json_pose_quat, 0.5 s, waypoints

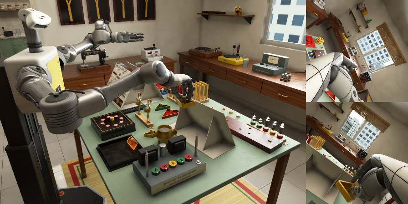R 714 -298 393, 32 18 -93, 81 46 37, 7, tips 16 38 134, 25 60 135, 6 62 135, -11 56 132. L 567 283 585, 90 -42 8, -43 -88 23, 104, tips 9 10 133, 25 -112 135, 7 -113 135, -11 -113 131. Base. Camera 464 -1191 784, 11 90 -41, 99 -13 -2
{"right": {"position": [0.714, -0.298, 0.393], "rotation": [0.097, 0.495, 0.848, 0.161], "gripper": 0.007, "thumb": [0.016, 0.038, 0.134], "index": [0.025, 0.060, 0.135], "middle": [0.006, 0.062, 0.135], "ring": [-0.011, 0.056, 0.132]}, "left": {"position": [0.567, 0.283, 0.585], "rotation": [0.239, 0.675, -0.070, 0.695], "gripper": 0.104, "thumb": [0.009, 0.010, 0.133], "index": [0.025, -0.112, 0.135], "middle": [0.007, -0.113, 0.135], "ring": [-0.011, -0.113, 0.131]}, "base": [0.000, 0.000, 0.000]}

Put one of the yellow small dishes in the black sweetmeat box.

{"right": {"position": [0.717, -0.302, 0.390], "rotation": [0.097, 0.494, 0.849, 0.160], "gripper": 0.000, "thumb": [0.014, 0.044, 0.132], "index": [0.025, 0.056, 0.133], "middle": [0.006, 0.059, 0.134]}, "left": {"position": [0.569, 0.278, 0.585]}, "base": [-0.073, 0.071, -0.127]}
